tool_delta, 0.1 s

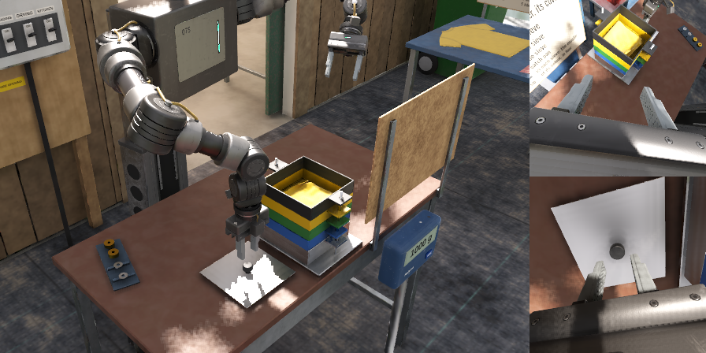R -37 962 1106, -1 100 0, 69 0 72, 37. L 231 650 1531, -22 71 -67, -95 0 31, 71. Base. Camera 1049, 0 55 83, 100 -1 0

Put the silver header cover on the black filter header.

R500499519500499500500 L500500500 B500500500
